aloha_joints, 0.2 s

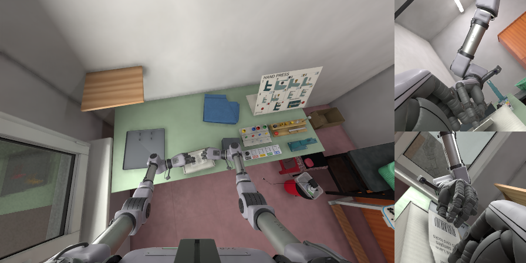R joints 10 0 56 74 -78 -111, 377 -44 73, 4 55 -84, 8 83 55, 0, tips 21 44 80, 21 48 125, 5 43 74, -11 40 66, -27 37 60. L joints 7 3 47 100 -79 -126, 351 32 91, 20 -76 -62, -16 59 -79, 17, tips 15 -29 124, 22 -61 125, 5 -62 125, -11 -40 66, -27 -38 59. Torso joints 658. Base. Head 0 69. Camera 216 0 986, 36 0 -93, 0 -100 0
[0.122, 0.056, 0.827, 1.750, -1.387, -2.197, 0.18, 0.015, -0.029, 0.124, 0.022, -0.061, 0.125, 0.005, -0.062, 0.125, -0.011, -0.040, 0.066, -0.027, -0.038, 0.059, 0.174, -0.003, 0.977, 1.284, -1.356, -1.938, 0.00, 0.021, 0.044, 0.080, 0.021, 0.048, 0.125, 0.005, 0.043, 0.074, -0.011, 0.040, 0.066, -0.027, 0.037, 0.060, 0.658, 0.000, 0.000, 0.000, -0.002, 1.200]

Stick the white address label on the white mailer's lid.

[0.116, 0.057, 0.839, 1.749, -1.386, -2.191, 0.16, 0.015, -0.031, 0.125, 0.021, -0.061, 0.125, 0.005, -0.061, 0.125, -0.011, -0.040, 0.065, -0.027, -0.038, 0.060, 0.176, -0.004, 0.962, 1.278, -1.345, -1.952, 0.00, 0.021, 0.044, 0.080, 0.020, 0.039, 0.121, 0.005, 0.043, 0.075, -0.011, 0.040, 0.066, -0.027, 0.037, 0.060, 0.658, 0.000, 0.000, 0.000, -0.002, 1.200]
